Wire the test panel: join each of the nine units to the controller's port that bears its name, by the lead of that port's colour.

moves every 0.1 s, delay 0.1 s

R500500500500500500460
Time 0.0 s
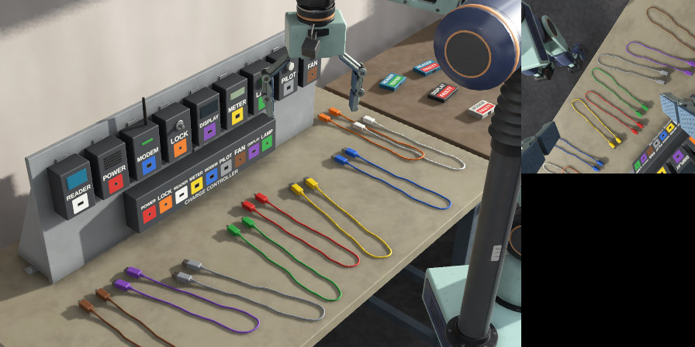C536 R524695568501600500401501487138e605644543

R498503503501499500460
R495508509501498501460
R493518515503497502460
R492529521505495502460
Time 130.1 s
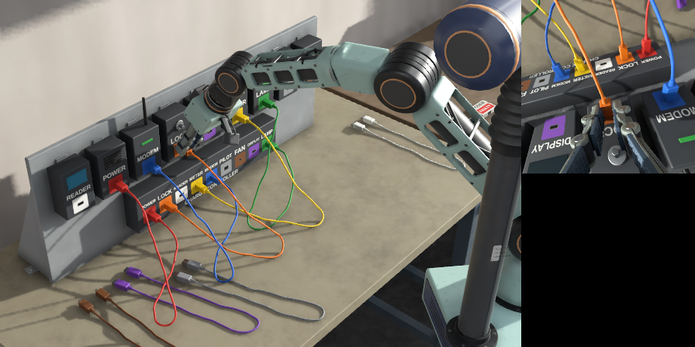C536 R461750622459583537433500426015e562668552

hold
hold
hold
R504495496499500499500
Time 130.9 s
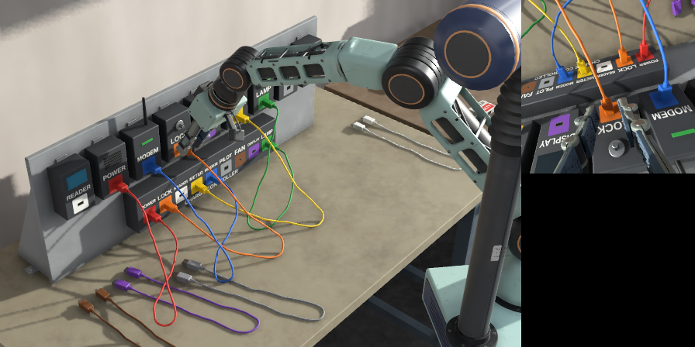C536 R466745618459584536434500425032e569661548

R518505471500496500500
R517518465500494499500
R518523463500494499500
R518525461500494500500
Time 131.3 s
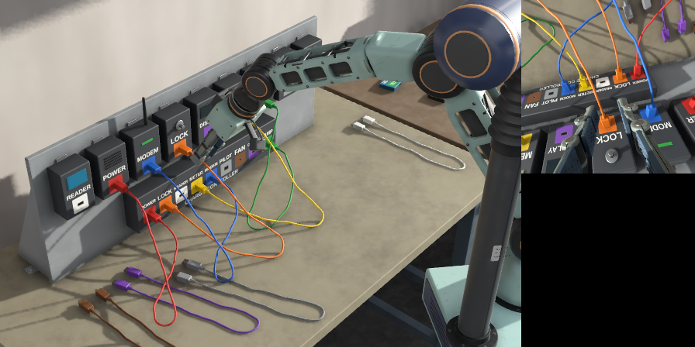C536 R474748604456583533440500420032e578655542

R518526460500494500500
R519526460500494500500
R518525462500494500500
R518525462500494500500
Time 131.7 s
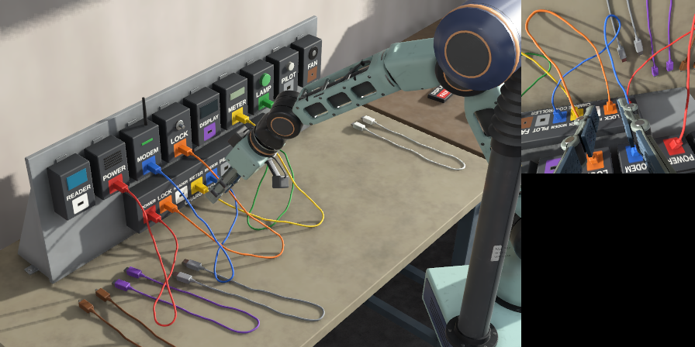C536 R483759587453583530447500415032e583651536

R516524464499494500500
R513518472499496500500
R509512482500497500500
R504506490
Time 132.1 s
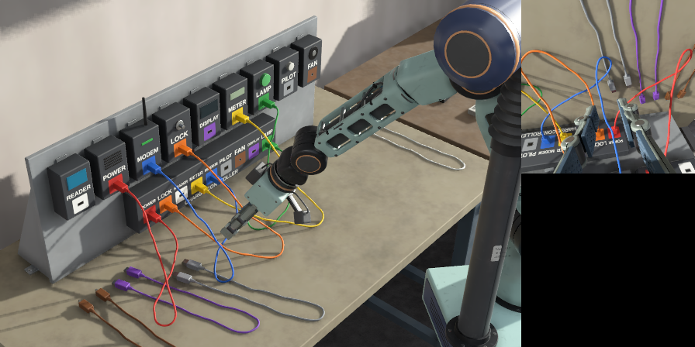C536 R490768573450582526454500411032e585651531

R501503497
hold
hold
R493505498500498500475
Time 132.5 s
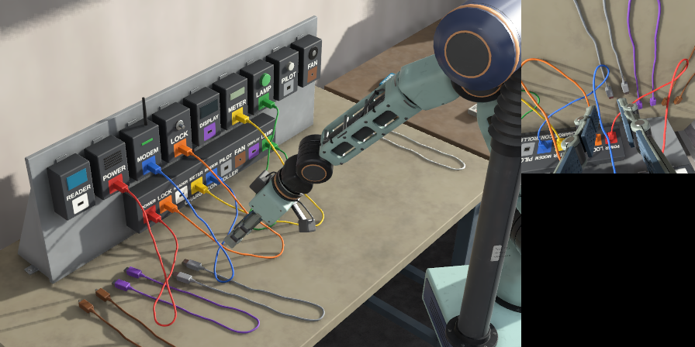C536 R490769572450582526454500411032e585651531

R485511497500496500500
R480516500500496500500
R478518503500497501500
R474525507
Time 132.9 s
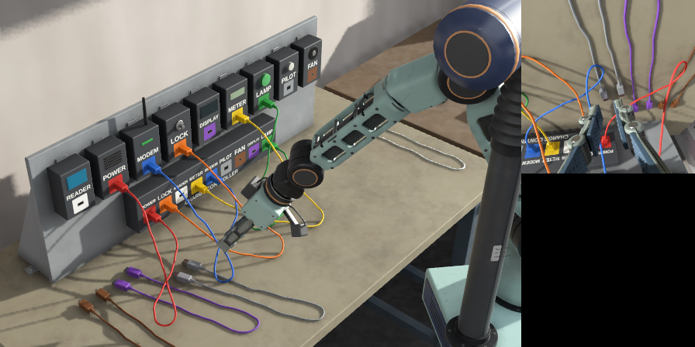C536 R482775572448582523459500409003e577655534

R470530512
R468533514
R473530514
R484524512
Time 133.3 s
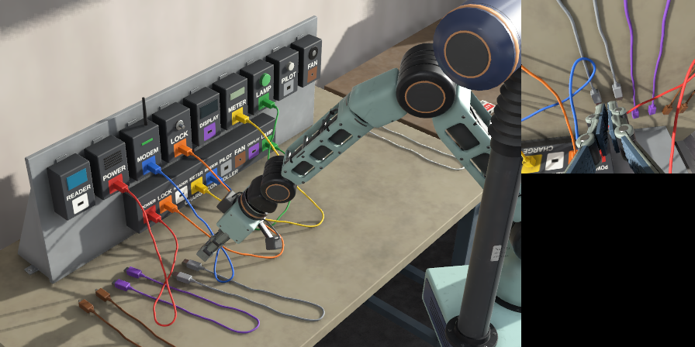C536 R470787576448582523459500409004e562666540

R495517512
R503509514
R506503515500500500528
R505501510
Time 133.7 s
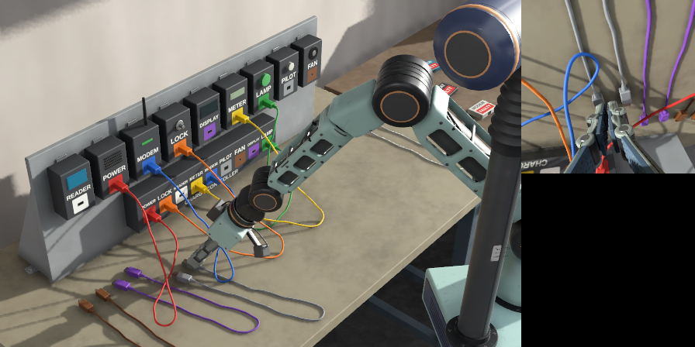C536 R469794583448582523459500409006e559670545

hold
hold
hold
hold
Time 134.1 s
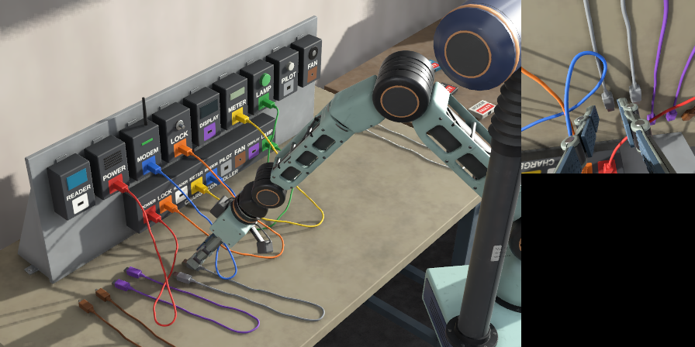C536 R469794583448582523459500409032e559669546

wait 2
R498505501
R496510501501500501500
R495512501
R497509500
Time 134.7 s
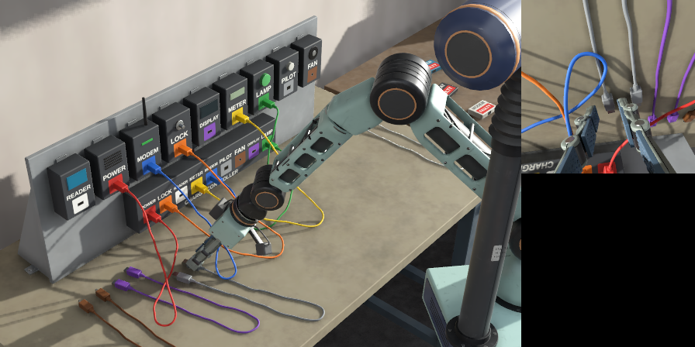C536 R468797584448582524459500409032e557672546

R499505500
R499502500
hold
R500500500
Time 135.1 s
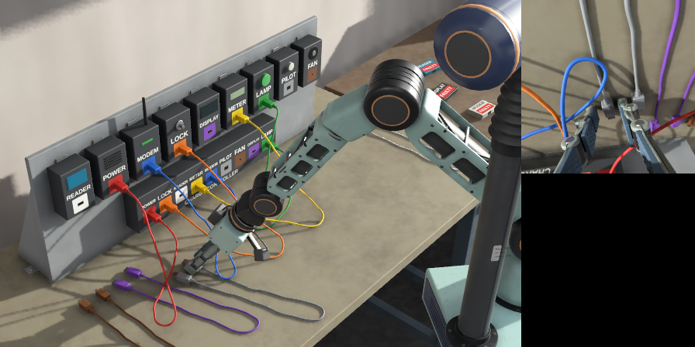C536 R468799584447582524459500409032e556673546

R500500500500500500468
hold
hold
hold
hold
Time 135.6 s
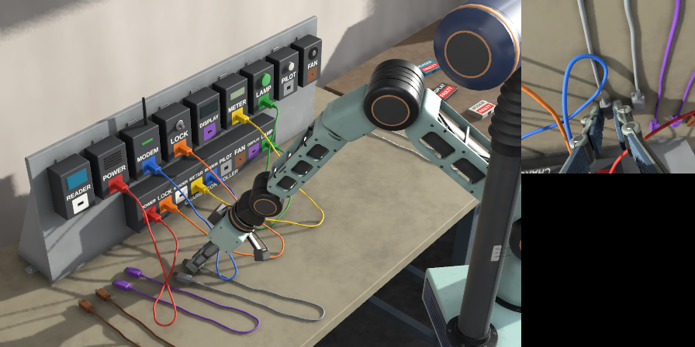C536 R468799584447582524459500409015e556673546

hold
hold
hold
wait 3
R503491499
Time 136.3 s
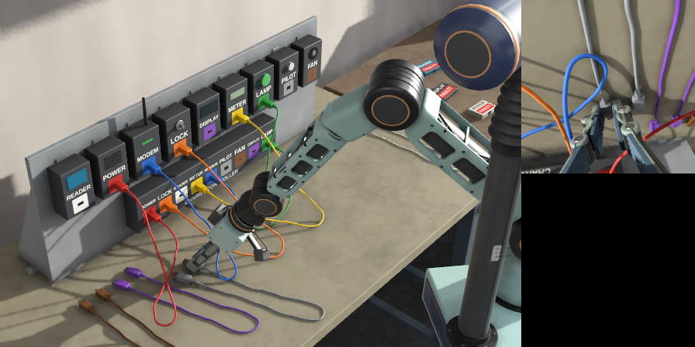C536 R468799584447582524459500409015e556673546

R507481497
R515471493500501500500
R522466489
R529464487500502499500
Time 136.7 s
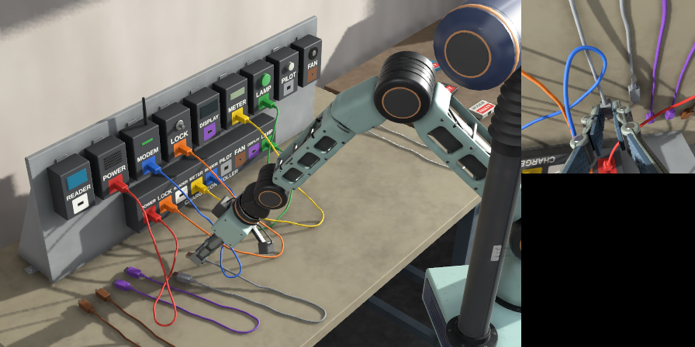C536 R474787581447581524459500409015e565664542

R533466486500503499500
R534467491500504499500
R534469500500504499500
R530473517499504499500e532483498
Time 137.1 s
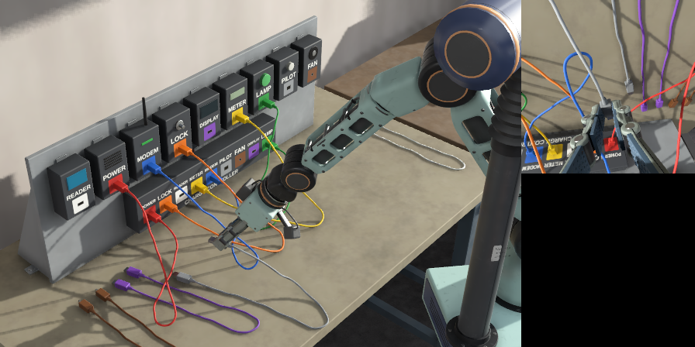C536 R486774577449582526455500411015e581653535

R525479532500505500500e524489508
R521484542500506500500e517493516
R518486546500506500500
R517486547500506499500
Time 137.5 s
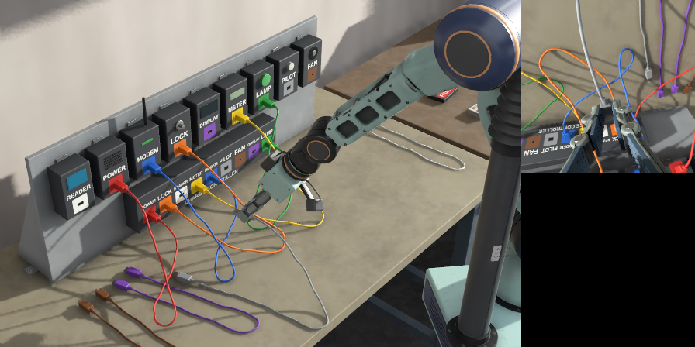C536 R497765592451582530448500415015e590649541

R517487547500505499500
R517487547501505500500
R516489547501506500500
R509495546500506500500
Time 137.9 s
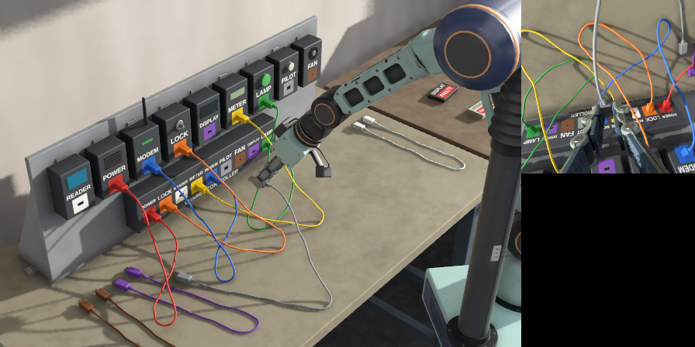C536 R504759613454582534442500419015e593649549

R502504545500506500500
R491516541501504500500
R481526533501503500500
R475531528501503501500
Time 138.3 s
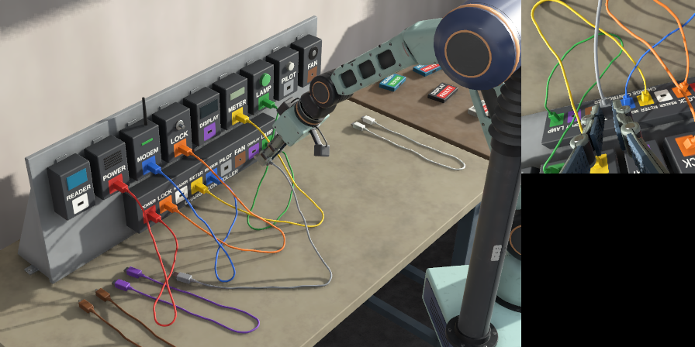C536 R501765633457582537435500424015e584655559

R474532524501503501500
R478529520
R481525515
R486519511
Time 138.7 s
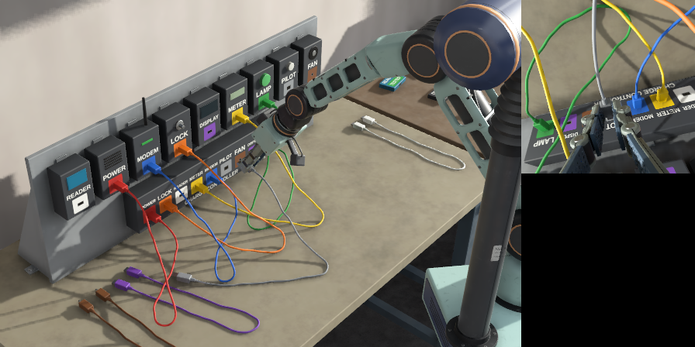C536 R492776641458582539433501426015e572666568

R491515507
R495508504
hold
hold
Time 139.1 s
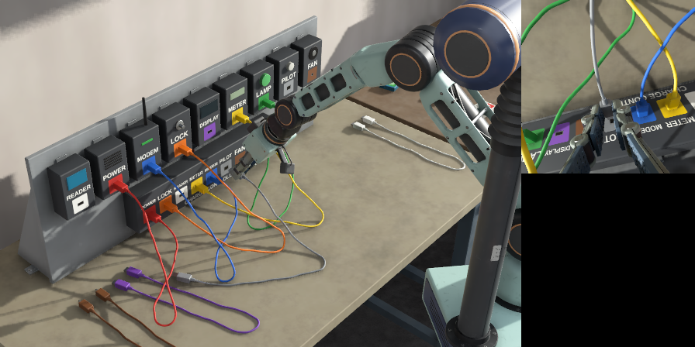C536 R488782644457582539433500426015e569669570

hold
hold
R499500500499500500500
R498499500
R497500501
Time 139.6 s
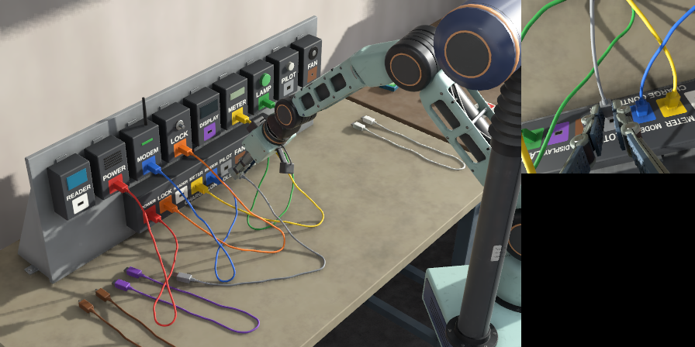C536 R488781644457582538433500426015e569669571

R496500502
R496500504
R496500504
R496500504
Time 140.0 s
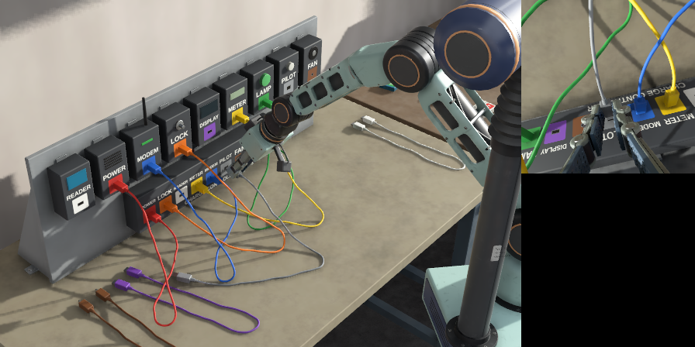C536 R486781646457582538433500426015e568671571

R496500504
R495500505
R494500506
R493500507
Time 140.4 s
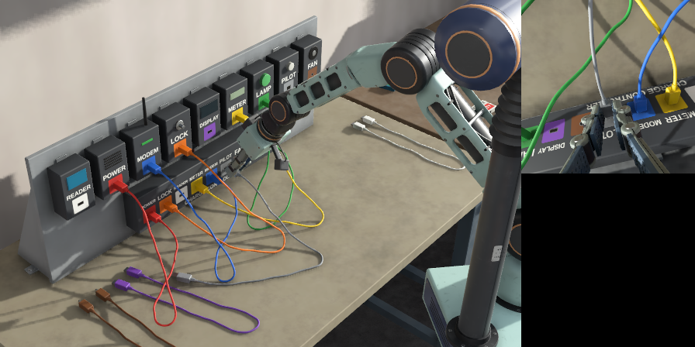C536 R485782647458583538433500426015e567672572

R493500507
R491500508
R490500509
R489500511
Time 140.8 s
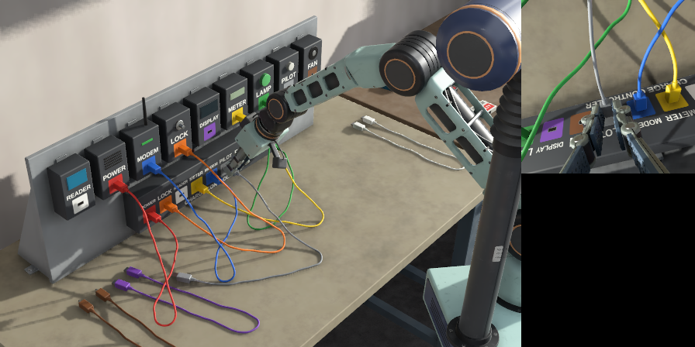C536 R485781647459583537433500426015e566673572

R487500512
R485500514
R484500515
R483500516
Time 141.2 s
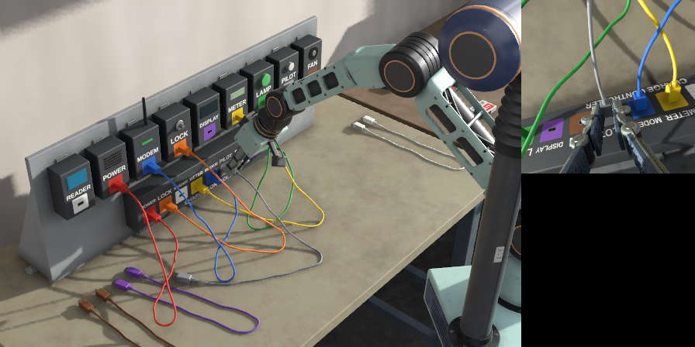C536 R484782648459584536433500426015e565674573

R498503502500500500500
hold
hold
hold
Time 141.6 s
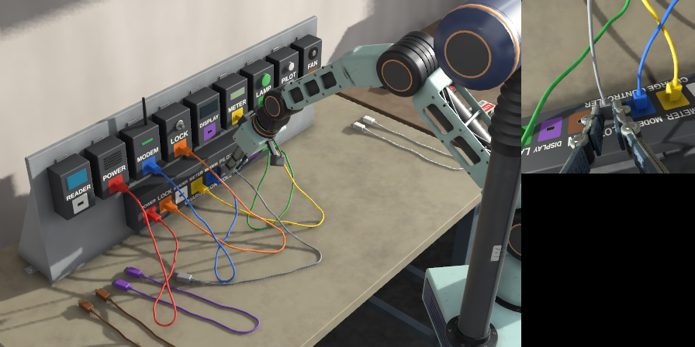C536 R484782648460584536433500426015e566674573

hold
hold
R500503500
R501503499
R502503498
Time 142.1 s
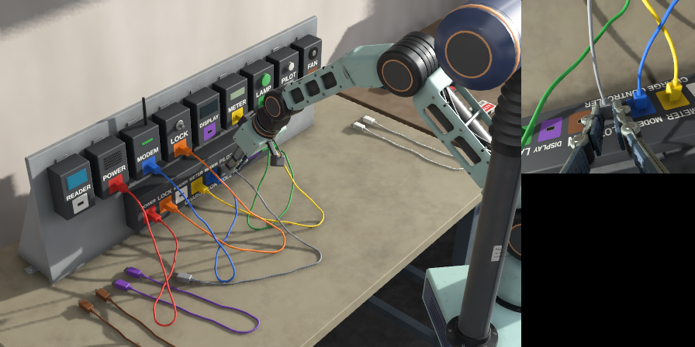C536 R484782648459584536433500426015e566673573

hold
hold
R500500500500500500500
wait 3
R500500500500500500517
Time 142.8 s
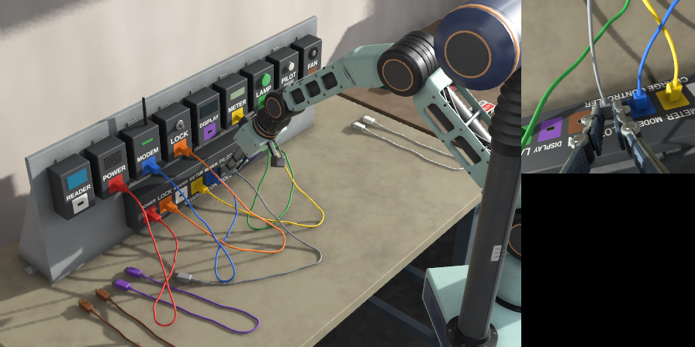C536 R484782648459583537433500426015e566673573

hold
hold
hold
R502497498
